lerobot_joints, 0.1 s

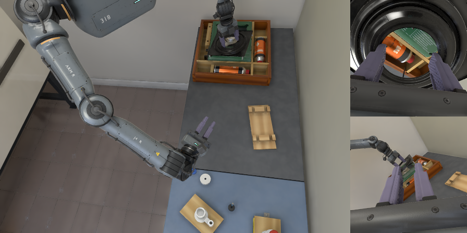R joints 58 9 -93 35 -48 78 -146, 477 44 391, -38 93 0, 86 35 -38, 22. L joints -57 19 37 103 -44 -33 16, 74 525 199, 18 8 -98, 19 97 12, 73. Torso joints 757. Base. Camera 850 -245 1262, -47 20 -86, 58 80 -13
{"right_j1.pos": 57.7, "right_j2.pos": 8.7, "right_j3.pos": -93.3, "right_j4.pos": 35.3, "right_j5.pos": -47.6, "right_j6.pos": 78.4, "right_j7.pos": -146.3, "right_grip.pos": 24, "left_j1.pos": -56.6, "left_j2.pos": 18.8, "left_j3.pos": 36.9, "left_j4.pos": 102.9, "left_j5.pos": -44.5, "left_j6.pos": -32.8, "left_j7.pos": 16.3, "left_grip.pos": 78, "t1.pos": 756.6, "forward.pos": 0.0, "left.pos": 0.0, "turn_left.pos": 0.0}

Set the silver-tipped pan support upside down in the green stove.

{"right_j1.pos": 57.7, "right_j2.pos": 8.6, "right_j3.pos": -93.4, "right_j4.pos": 35.2, "right_j5.pos": -47.5, "right_j6.pos": 78.4, "right_j7.pos": -146.3, "right_grip.pos": 24, "left_j1.pos": -55.4, "left_j2.pos": 22.6, "left_j3.pos": 39.5, "left_j4.pos": 91.7, "left_j5.pos": -48.2, "left_j6.pos": -28.0, "left_j7.pos": 17.5, "left_grip.pos": 100, "t1.pos": 756.8, "forward.pos": 0.2, "left.pos": 0.0, "turn_left.pos": 0.0}
